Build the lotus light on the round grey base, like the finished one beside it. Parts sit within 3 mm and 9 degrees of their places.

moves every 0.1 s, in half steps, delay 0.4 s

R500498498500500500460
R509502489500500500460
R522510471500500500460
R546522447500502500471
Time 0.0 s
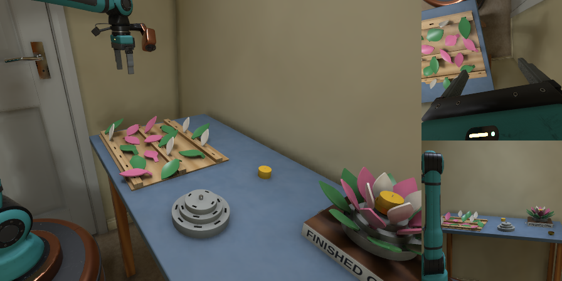C526 R415547501500600500438500579110

R567532422
R585542401500504502500
R594548390498504502500
R600550384498506502500
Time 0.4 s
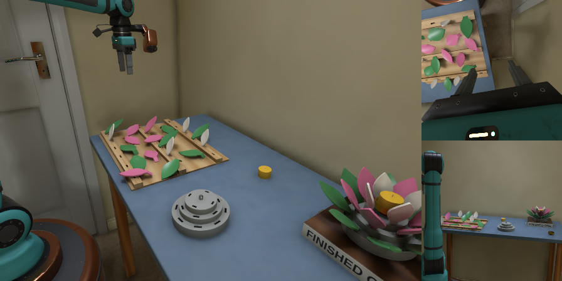C526 R418548498500600500438500579059

R602552385498506500500
R602552383498506500500
R602552383498504500500
R598550386498504500500
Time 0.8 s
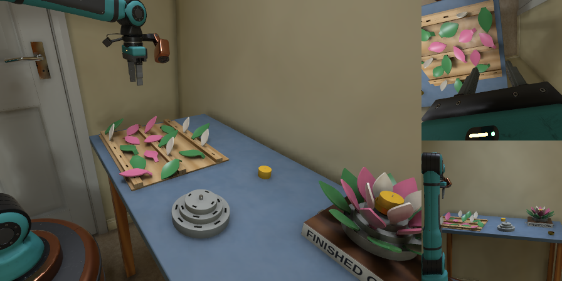C526 R434557480498600500440499580059

R595548392498504500500
R580540407
R563532426
R539520453
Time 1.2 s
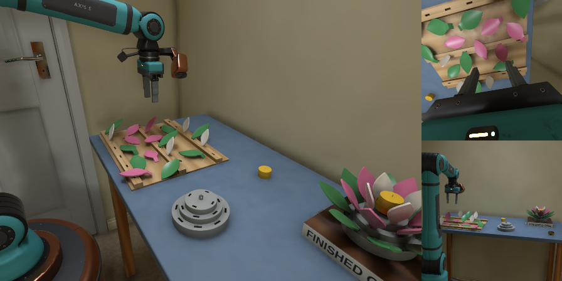C526 R451566460497600499443499582059

hold
R505500492498500498500
hold
hold
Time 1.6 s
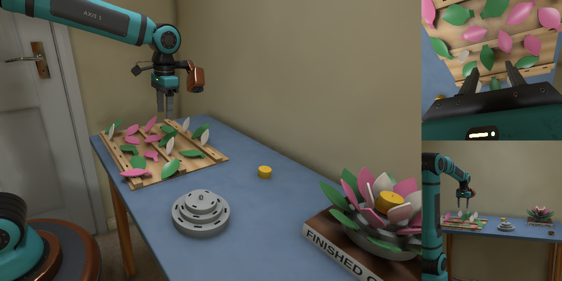C526 R463572447496600499444499583059

hold
hold
hold
R498496500
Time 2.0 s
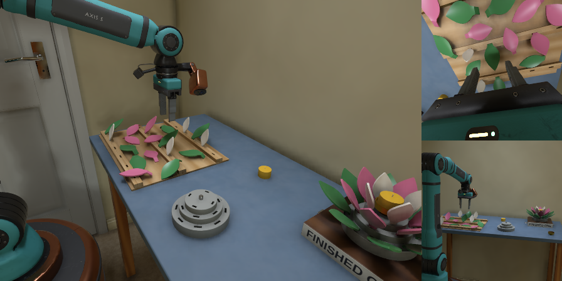C526 R464573446497600498444500583059

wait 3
R498516498
R496538498
R496562498
R494574500500502502500
R494578500
R494576498
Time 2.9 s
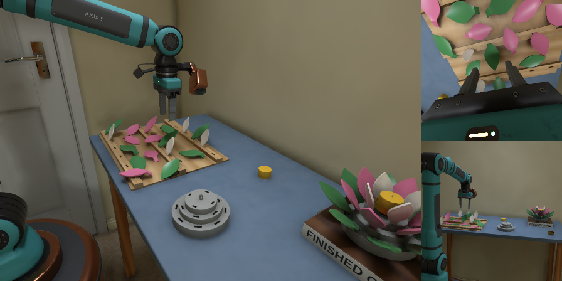C526 R464574446497600498444500583059

R496562498
R496544498
R498524500
hold
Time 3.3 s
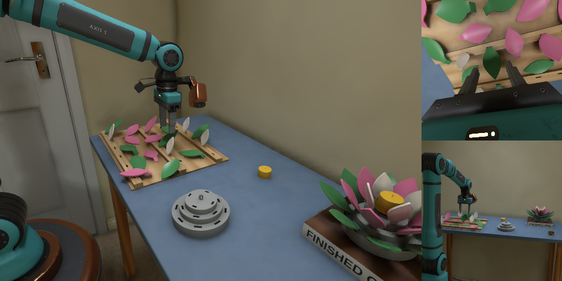C526 R463587446496600498445500583059

hold
hold
R498496498500500498480
hold
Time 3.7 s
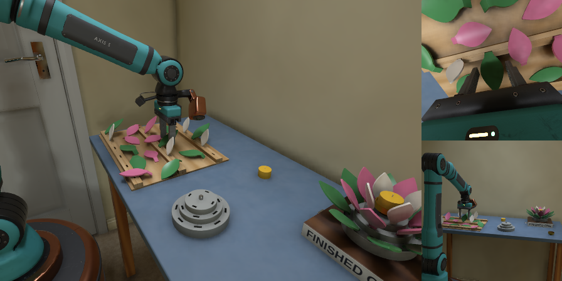C526 R463595445496600498445500583059

hold
R498498500
hold
hold
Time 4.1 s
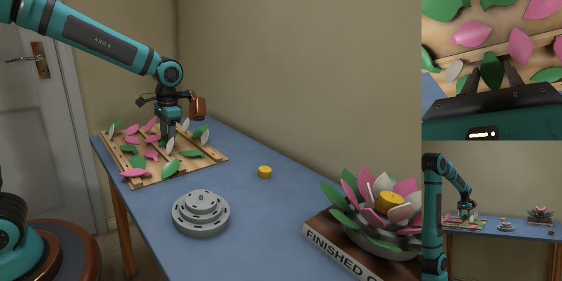C526 R463595445497600498445500583046

hold
R500476500
R502450500
R504420498
R507404490
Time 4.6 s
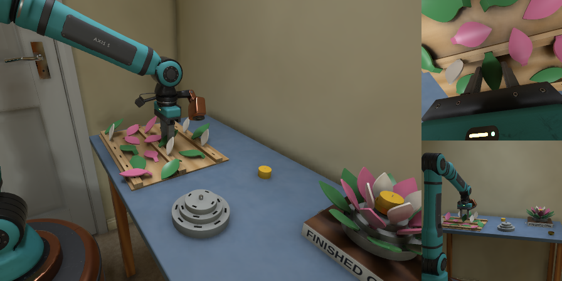C526 R463595445497600498445500583042

R529402462500498500500
R553414425500496500500
R575446393500496500500
R586476377500494500500
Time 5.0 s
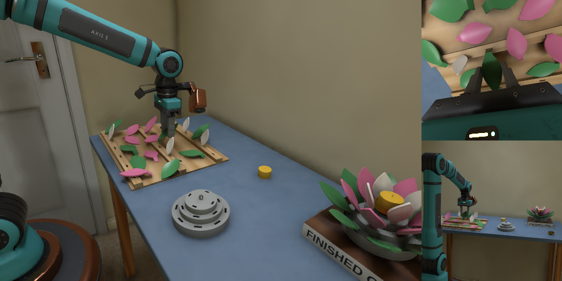C526 R464584445497600498445500583041

R591502370500492498500
R593516368500492498500
R593522368500492498500
R593524368500490498500
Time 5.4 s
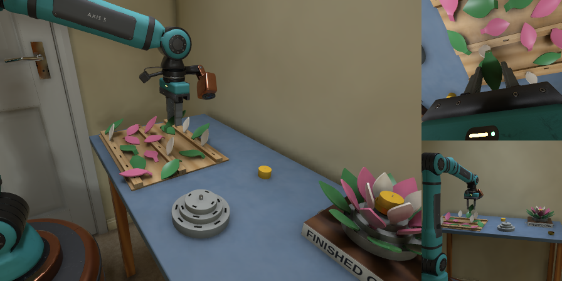C526 R475572430497600499443499582041

R593524368500490496500
R593524368500492496500
R589528374500492496500
R582534385
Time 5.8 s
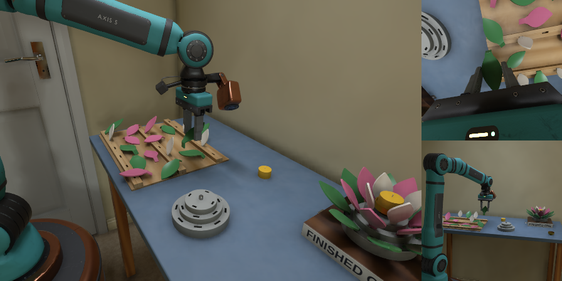C526 R492576407498600500439499579041

R560540414498496498500
R540542443
R518528471
R507514488
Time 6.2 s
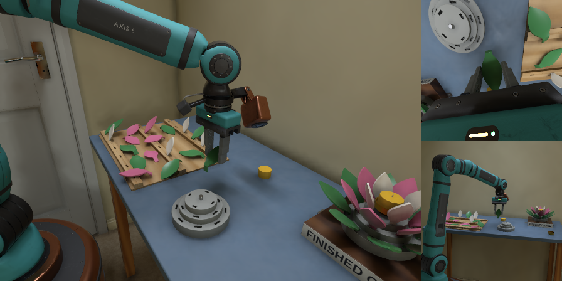C526 R507581385499600501435499576041

hold
hold
hold
R496502500500500498500
